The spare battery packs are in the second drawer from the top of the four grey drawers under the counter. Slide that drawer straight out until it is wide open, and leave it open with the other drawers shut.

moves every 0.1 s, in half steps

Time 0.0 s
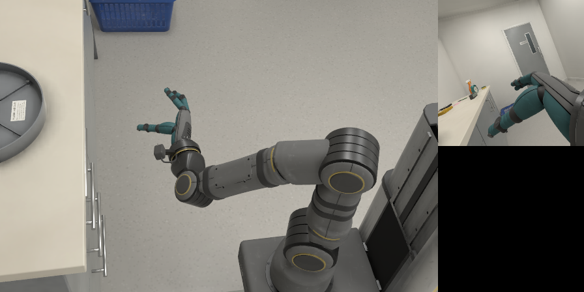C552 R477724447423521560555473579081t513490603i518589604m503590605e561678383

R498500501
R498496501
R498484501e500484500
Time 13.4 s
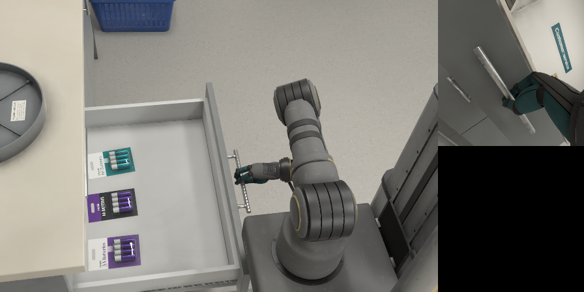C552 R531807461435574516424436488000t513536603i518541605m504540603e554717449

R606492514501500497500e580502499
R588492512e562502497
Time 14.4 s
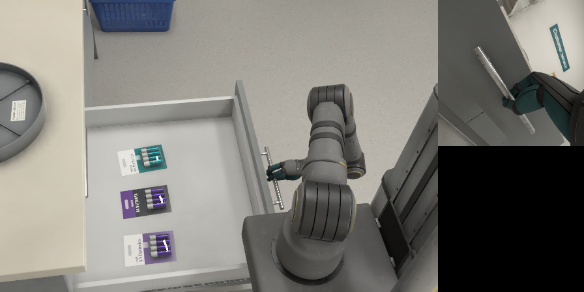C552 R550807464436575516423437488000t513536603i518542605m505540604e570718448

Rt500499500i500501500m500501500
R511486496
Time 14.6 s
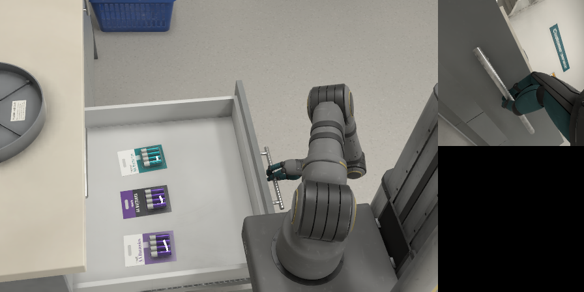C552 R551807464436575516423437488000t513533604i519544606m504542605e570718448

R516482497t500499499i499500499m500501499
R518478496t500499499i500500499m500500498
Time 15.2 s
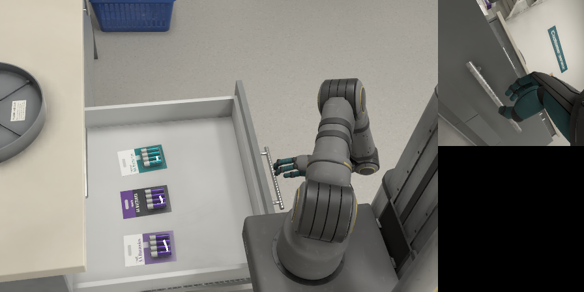C552 R558799463436575517423437488029t513518604i519561604m503560605e574711447

R538450488t500491501i499509501e535456484
R537454490m500503501e530460484
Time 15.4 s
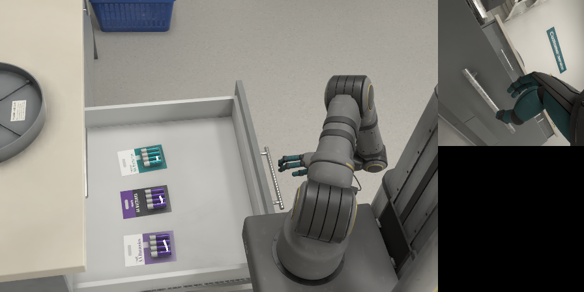C552 R561795462436575517423437488041t513513604i518567605m503566605e577707445

R529464493e525468486
R521474493e519476488
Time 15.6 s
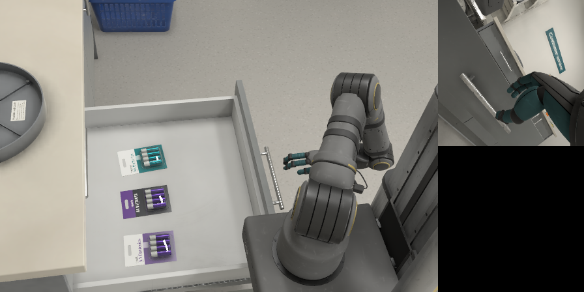C552 R564792461436575516423437488041t513513605i518566605m503566605e579704444

R510484497
hold
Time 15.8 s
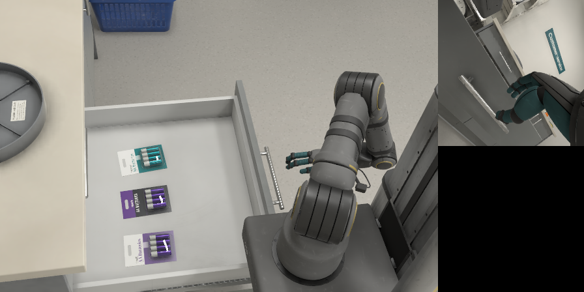C552 R565791461436575516423437488041t513513605i518566605m503566605e580703443

hold
hold
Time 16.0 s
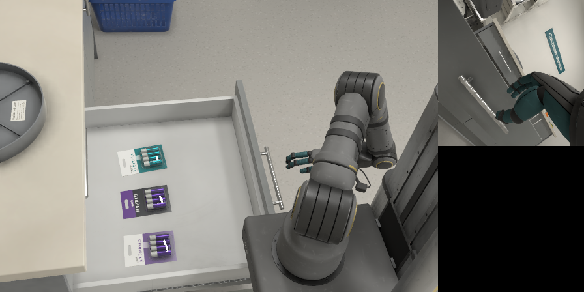C552 R565790461436575516423437488041t513513605i518566605m503566605e580703443

hold
hold
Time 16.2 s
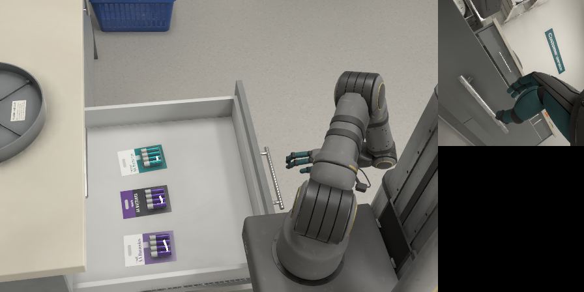C552 R565790461436575516423437488041t513513605i518566605m503566605e580703443

hold
R497498499
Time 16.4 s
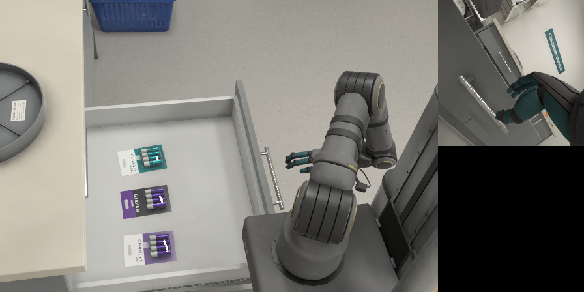C552 R565790461436575516423437488041t513513605i518566605m503566605e580703443

hold
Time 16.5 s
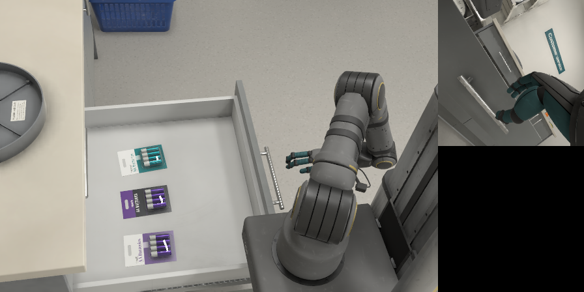C552 R565790461436575516423437488041t513513605i518566605m503566605e580703443

hold
hold
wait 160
done
